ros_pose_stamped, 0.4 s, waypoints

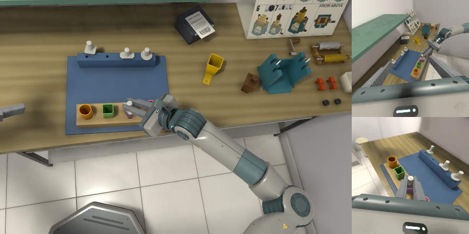R 616 -9 964, 27 75 -61, 94 -34 -1, 17. L 491 230 1219, 64 -57 -51, -65 -76 4, 128. Base. Camera 318 -108 1773, 34 -7 -94, 22 -96 16
right_pose: {position: {x: 0.6160, y: -0.0094, z: 0.9637}, orientation: {x: -0.736, y: -0.513, z: -0.361, w: 0.256}}
right_gripper: {position: 0.0168}
left_pose: {position: {x: 0.4913, y: 0.2295, z: 1.2190}, orientation: {x: 0.818, y: -0.292, z: 0.460, w: 0.187}}
left_gripper: {position: 0.1280}
base: {forward: 0.0000, left: 0.0000, turn_left: 0.000}

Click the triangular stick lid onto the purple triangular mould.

right_pose: {position: {x: 0.6154, y: -0.0104, z: 0.9443}, orientation: {x: -0.738, y: -0.513, z: -0.358, w: 0.254}}
right_gripper: {position: 0.0089}
left_pose: {position: {x: 0.4912, y: 0.2296, z: 1.2190}, orientation: {x: 0.818, y: -0.292, z: 0.459, w: 0.187}}
base: {forward: 0.0001, left: 0.0000, turn_left: 0.000}
